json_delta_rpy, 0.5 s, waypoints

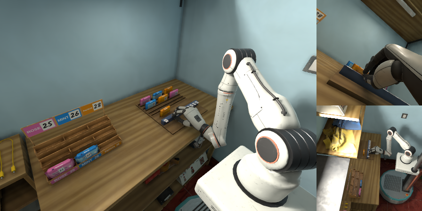R 586 -74 876, 86 10 -50, 50 7 86, 0, tips 22 57 176, 33 76 178, 9 75 177, -14 58 83, -30 58 75. Base. Camera 56 459 1493, 65 -48 -59, -57 -82 4

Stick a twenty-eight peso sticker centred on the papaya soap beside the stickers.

{"arm": {"position": {"x": 34.2, "y": 5.0, "z": 43.6}, "rotation": {"roll": -0.4, "pitch": 3.1, "yaw": 0.0}, "thumb": {"thumb_x": 0.0, "thumb_y": -0.7, "thumb_z": -0.1}, "index": {"index_x": 0.0, "index_y": 0.8, "index_z": 0.0}, "middle": {"middle_x": 0.0, "middle_y": 0.8, "middle_z": -0.1}, "ring": {"ring_x": -0.2, "ring_y": -0.4, "ring_z": 0.5}, "little": {"little_x": -0.3, "little_y": -0.4, "little_z": 0.6}}, "base": {"forward": -0.1, "left": 0.2, "turn_left": 0.0}}
